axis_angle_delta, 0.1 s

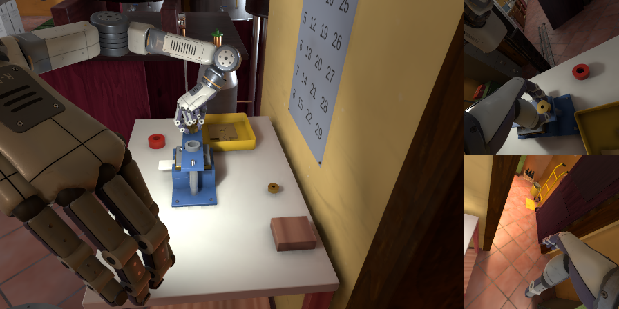R 623 -35 398, 0 0 -100, 100 0 0, 96, tips 15 -12 123, 21 106 124, 4 106 125, -13 107 122, -28 104 102. L 369 577 126, 1 0 -100, 71 70 1, 22, tips 16 -28 124, 25 -64 125, 6 -66 125, -10 -43 56, -22 -42 51. Base. Camera 785 -161 598, -30 77 -56, 92 38 3

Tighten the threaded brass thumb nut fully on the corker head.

right position: 0.0 0.0 0.0
left position: 0.1 -0.1 0.0; rotation: -0.02 0.23 -0.97 2.4; gripper: 2.2; thumb: 0.0 0.1 0.0; index: 0.0 -0.2 0.0; middle: 0.1 -0.2 0.0; ring: 0.0 0.0 0.0; little: 0.0 0.0 0.0
base: 0.0 0.0 0.0
